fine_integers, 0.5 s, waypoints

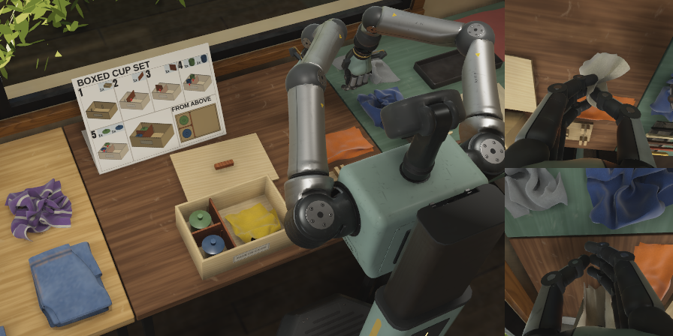R 648 -251 106, 14 0 -99, -99 -1 -14, 0, tips 0 -7 145, 23 3 146, 0 7 148, -23 2 146. L 631 -67 132, 1 2 -100, 5 -100 -2, 0, tips 0 10 144, 23 4 144, 0 -8 147, -23 0 145. Base. Camera -566 753 1554, 55 -30 -78, -42 -91 5
64788,-25149,10571,-21569,21350,-1510,0,0,-700,14497,2303,311,14635,0,740,14781,-2303,238,14622,63096,-6727,13180,-31244,-840,-110,36,0,1003,14357,2303,374,14441,0,-803,14694,-2303,-38,14470,0,0,0

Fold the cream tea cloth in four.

64793,-25149,10569,-21489,21272,-1653,0,0,-413,14401,2303,245,14585,0,377,14679,-2303,226,14624,63106,-6732,15428,-31243,-840,-82,0,0,194,14006,2303,527,14364,0,-78,14416,-2303,33,14366,-56,-23,-4
